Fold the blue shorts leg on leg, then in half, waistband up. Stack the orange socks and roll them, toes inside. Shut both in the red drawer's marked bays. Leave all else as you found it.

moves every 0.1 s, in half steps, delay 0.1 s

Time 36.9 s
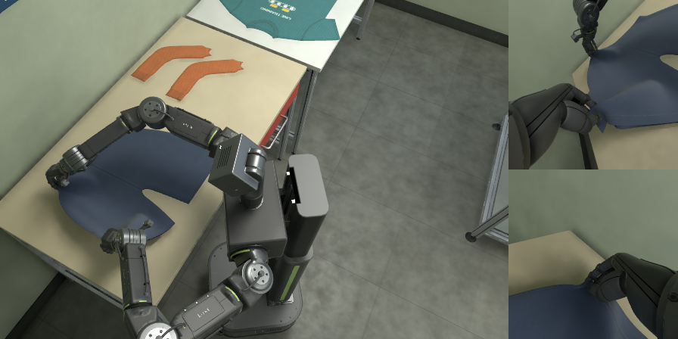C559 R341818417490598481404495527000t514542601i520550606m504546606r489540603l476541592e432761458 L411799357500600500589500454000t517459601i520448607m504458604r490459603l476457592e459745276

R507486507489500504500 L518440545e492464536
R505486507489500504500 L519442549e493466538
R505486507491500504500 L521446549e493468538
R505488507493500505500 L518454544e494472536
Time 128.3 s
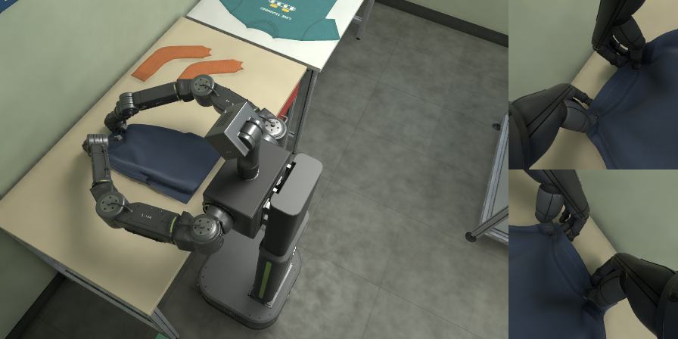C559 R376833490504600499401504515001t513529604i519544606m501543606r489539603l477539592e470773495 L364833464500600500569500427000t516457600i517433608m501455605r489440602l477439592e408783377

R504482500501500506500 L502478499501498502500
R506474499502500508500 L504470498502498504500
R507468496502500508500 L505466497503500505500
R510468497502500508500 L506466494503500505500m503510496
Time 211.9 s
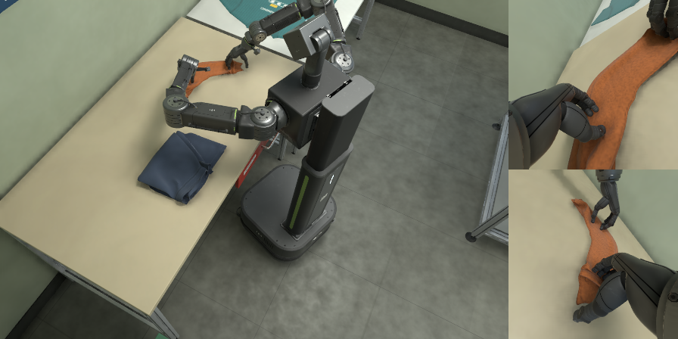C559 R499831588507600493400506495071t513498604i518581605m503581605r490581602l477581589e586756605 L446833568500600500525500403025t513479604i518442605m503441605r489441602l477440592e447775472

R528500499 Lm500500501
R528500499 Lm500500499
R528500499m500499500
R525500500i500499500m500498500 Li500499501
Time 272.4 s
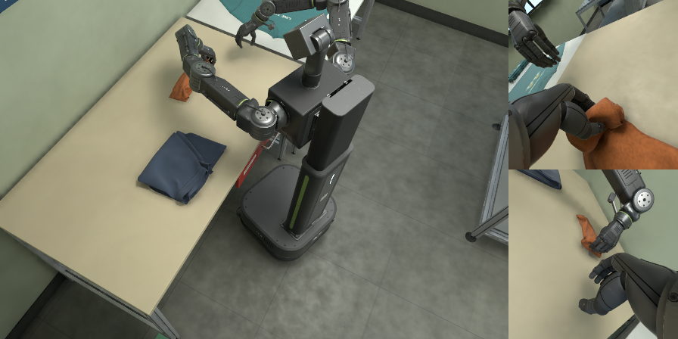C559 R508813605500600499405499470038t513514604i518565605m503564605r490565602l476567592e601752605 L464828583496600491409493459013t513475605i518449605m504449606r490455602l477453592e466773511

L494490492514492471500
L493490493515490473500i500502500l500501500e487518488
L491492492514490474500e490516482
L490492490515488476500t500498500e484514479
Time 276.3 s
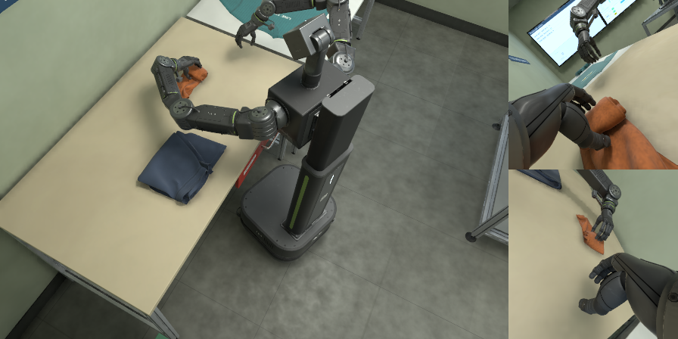C559 R507813605500600499405500470038t513514604i518565605m503564605r490565602l476567592e601752605 L449827573528593523439536429057t512496604i518426605m504426606r489427602l476426592e451791481

L490496485481500517500r500499500l500498499
L488496483483500514500e496472507
L488496483485500513500e497474506
L487498482486500512500e497478506
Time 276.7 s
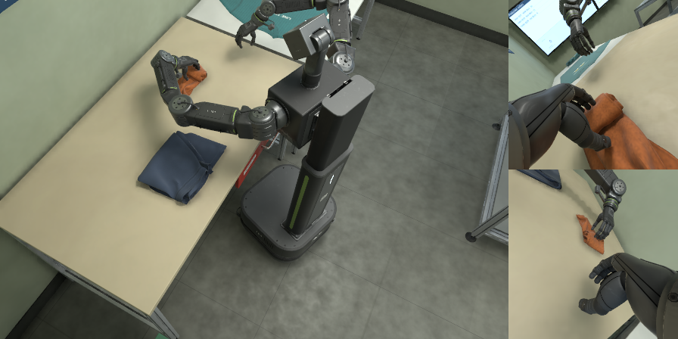C559 R507813605500600499405500470038t513514604i518565605m503564605r490565602l476567592e601752605 L447827570520597513437523426058t512497604i518426605m504425606r489425602l477426592e450786481

L488498483486500512500
L490496485487500510500
L491496486487500510500
L493496487487500510500
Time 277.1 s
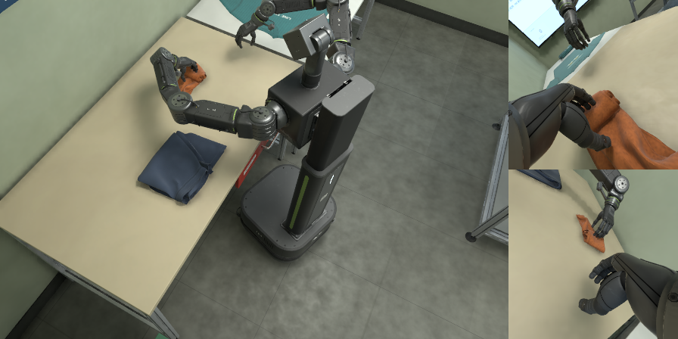C559 R507813605500600499405500470038t513514604i518565605m503564605r490565602l476567592e601752605 L444827567512599504436511424058t512497604i518426605m504425606r489425602l477427592e450783481

L494496489490500510500
hold
hold
hold
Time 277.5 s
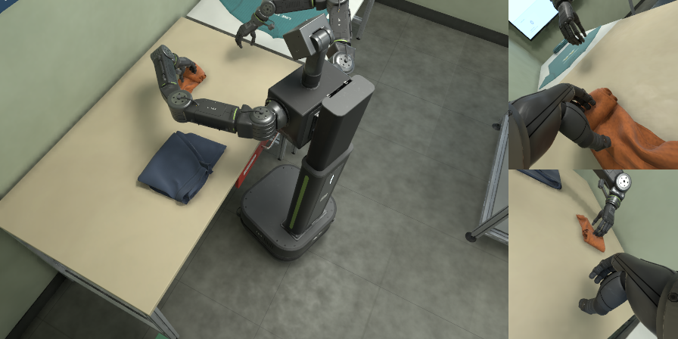C559 R508813605500600499405500470038t513514604i518565605m503564605r490565602l476567592e601752605 L443827566508600499435504424058t512497604i518426605m504425606r489425602l477427592e449780482

hold
L500490500t500505500i500494500m500495499r500495500l499492497
L499480501499498501500t500510500i500489500m500489500r500489500l500492497
L497466503496496501500t500513499i500487499m500486500r500486500l500489495
L500460506493494504500
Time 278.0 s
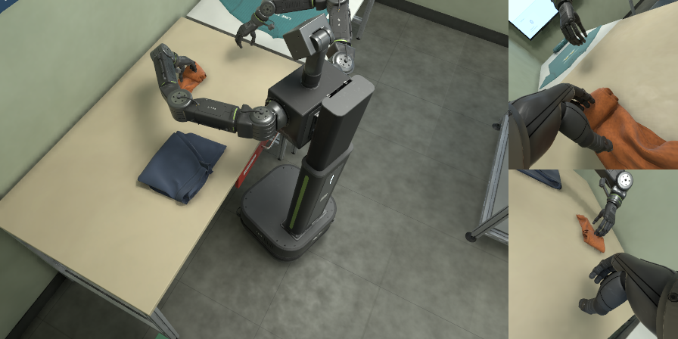C559 R507813605500600499405500470038t513514604i518565605m503564605r490565602l476567592e601752605 L442825566507600498436503424073t512504605i518417605m504418606r489417603l477421590e449780482

L509468517490496507500i500496499
L520484528487498510500l499495497
L533498540485498513500l499495497
L540502547483500514500
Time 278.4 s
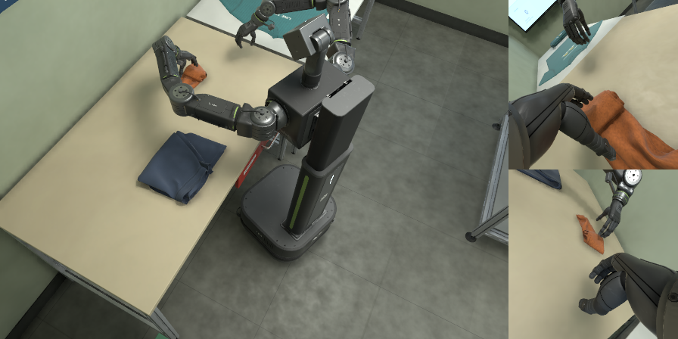C559 R507813605500600500405500470038t513514604i518565605m503564605r490565602l476567592e601752605 L444820569503600492437495422081t512510603i518411604m504410606r489410602l478417588e451776486

L538508542482500516500l499496498e531478566
L529514531481500517500l499496498e531478560
L519528518479500519500e531482555
L512538511479500519500e531494552
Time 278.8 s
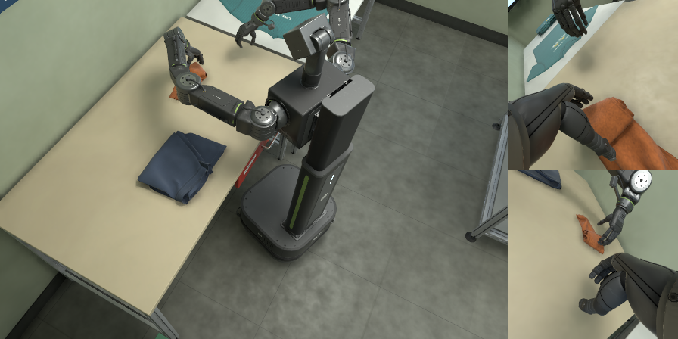C559 R508813605500600499405500470038t513514604i518565605m503564605r490565602l476567592e601752605 L449822576494598480439480423081t512510603i518411604m504410605r489410602l477413586e455773496

L509540506482500516500e528504543
L504532501486500512500e522506532
L501518499
hold
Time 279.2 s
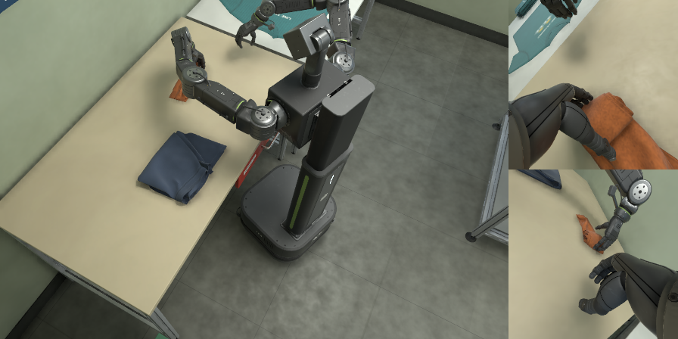C559 R508813605500600499405500470038t513514604i518565605m503564605r490565602l476567592e601752605 L450829577485594470441467426081t512510603i518411604m504410605r489410602l477412586e460772503

hold
hold
hold
L500496494503500497500t500495501i499510501m500506500r500506500l500504502
L498490493507500496500t500489501i499515501m500511500r500511500l500508504
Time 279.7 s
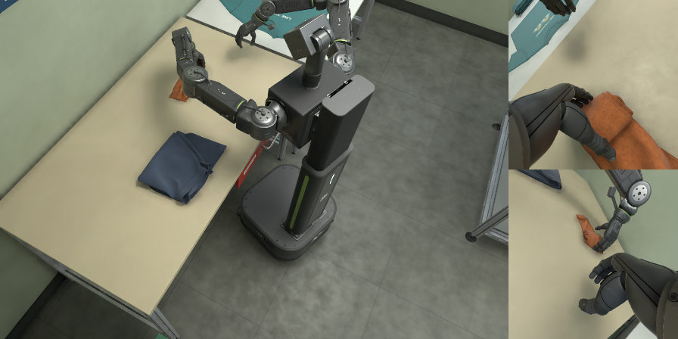C559 R508813605500600499405499470038t513514604i518565605m503564605r490565602l476567592e601752605 L450829577485594470441467426081t512510603i518412604m504410605r489410602l477412586e460772504

L494486489511498491500t500489501i500515501m500512500r500511500l500508504
L491486486517498488500t500488500i500512500m500512500r500511500
L490488482518496487500t500489500i500512500m500512500r500511500l500507503
L490490482517496486500t500488500i500512500m500512500r500511500l500511502
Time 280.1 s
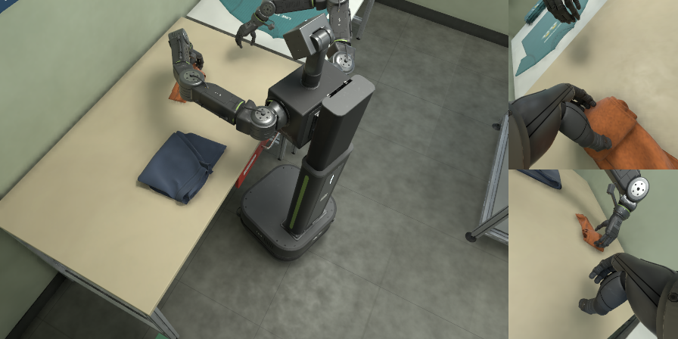C559 R508813605500600499405499470038t513514604i518565605m503564605r490565602l476567592e601752605 L449827576490597477440475424056t512496605i518430605m504425605r489424602l476421590e458772500

L490494482514496488500t500488500i500505500m500512500r500511500l500515501
L491496483511498491500t500490500i500504500m500505500r500507500l500512500
L493500485507498496500t500497500m500505500r500505500l500503500
L493502487501498499500t500497500r500504500l500502500
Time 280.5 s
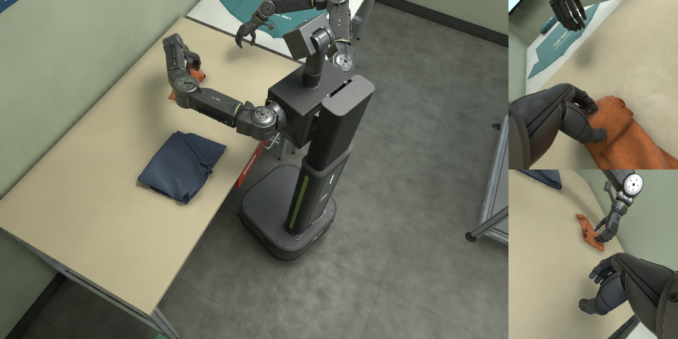C559 R508813605500600499405500470038t513514604i518565605m503564605r490565602l476567592e601752605 L447827574497599484440486421033t512483605i517439605m504437605r489436602l476436592e454774493

L497506492493498504500t501490498i500507499m500505499r500508500l500507500
L498508493487496507500t502479494i500512497m500507498r500508500
L501508496485496510500t502480494i500512497m500507498r500507500l501507500
L500508497487496510500t501491498i500506499r500505500l501505500
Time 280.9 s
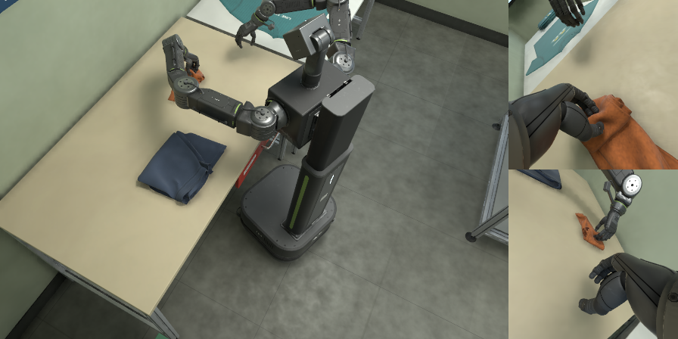C559 R508813605500600499405500470038t513514604i518565605m503564605r490565602l476567592e601752605 L447828572495598480442481421012t513470602i517448604m504443604r489444603l476442592e453774493

L500506497487498510500t500502501i500501500m500502500r500504500l500504500
L500506497487498510500t499505502i500501501m500501501r500504500l500504500
L503504497489498509500t499505502i500500501l500503500
L503504497490498507500t499505502i500499501r500503500
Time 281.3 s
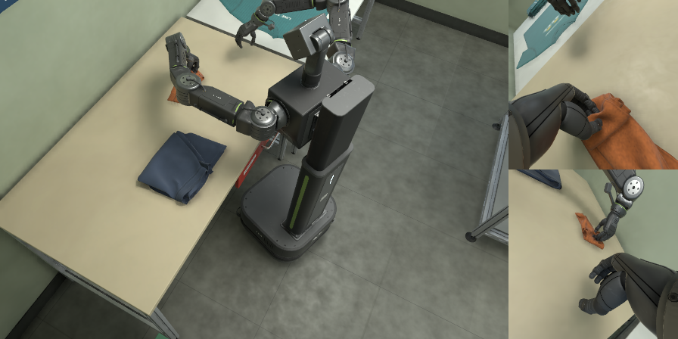C559 R508813605500600499405500470038t513514604i518565605m503564605r490565602l476567592e601752605 L446829572489596473445471422009t513470602i518450604m504446604r489449603l477448592e455773496

L503502497492498506500l500502500
L501502499493498504500r500502499l500502500
L500502497t500502501
L500502497499498501500
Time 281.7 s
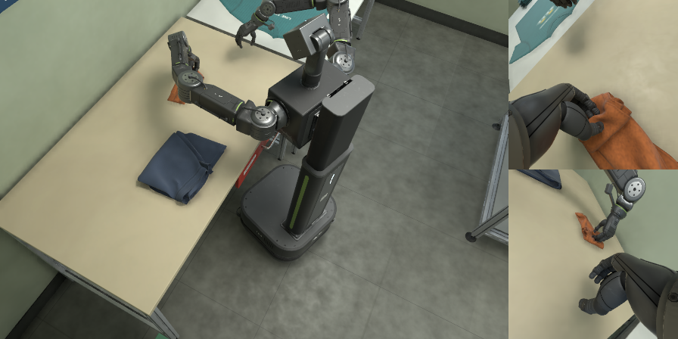C559 R508813605500600499405500470038t513514604i518565605m503564605r490565602l476567592e601752605 L446830572487594468447466422013t513473604i518449605m504447604r489452602l477450592e456772498

Lm500500501r500501500
Ll500501500
Lm500501501
Li500500501r500502500
hold
Ll500501500
Lt500499500m500501500r500501500
Ll500501500
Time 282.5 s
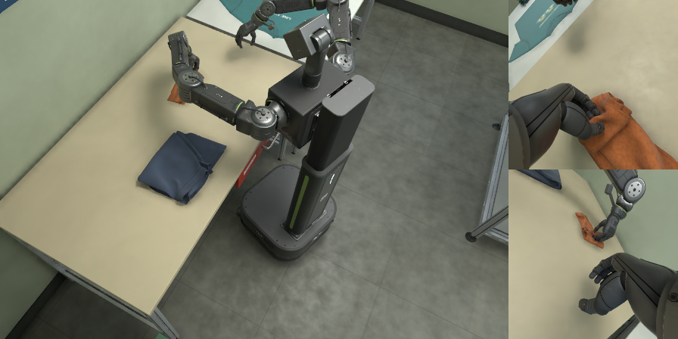C559 R508813605500600499405500470038t513514604i518565605m503564605r490565602l476567592e601752605 L446830572487594467448465422013t513475604i517451605m504448605r489454602l477452592e457772498

L501500499t500501500i500497500m500498500r500497500l500497500
L503498500t500505500i500492500m500494500r500490500l500491500
L503496500t500507500i500489500m500491500r500486500l500490500
L503494500t500506500i500490501m500491501l500492500
Li500492501m499493501r500493500l500492500
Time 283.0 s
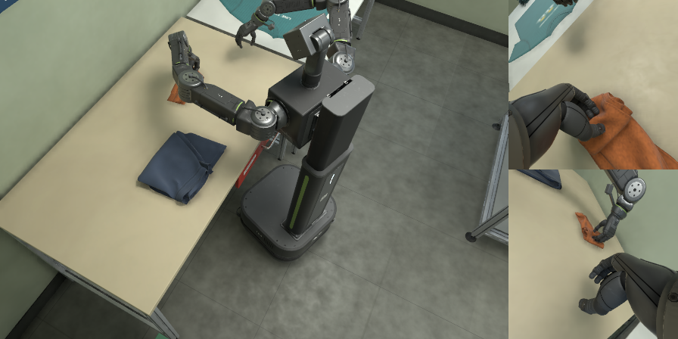C559 R508813605500600499405500470038t513514604i518565605m503564605r490565602l476567592e601752605 L446830572487594467448465422021t513478604i517445605m504445605r489446602l477445592e457772498

L501496499i500494500m499495500
hold
hold
Lm500499501
